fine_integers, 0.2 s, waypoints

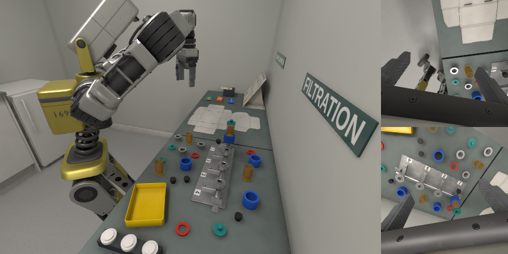R 391 -104 425, 0 0 -100, 0 100 0, 110. L 530 300 328, 0 0 -100, 50 -87 0, 110. Base. Camera 139 -787 594, 33 82 -46, 93 -37 1
39080,-10364,42528,26,31411,17,11000,53025,29952,32828,-30319,-8135,66,11000,0,0,0

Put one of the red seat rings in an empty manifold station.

39160,-10295,42495,23,31412,3,11000,53071,30065,32744,-30398,-8158,-20,11000,498,-5,-459
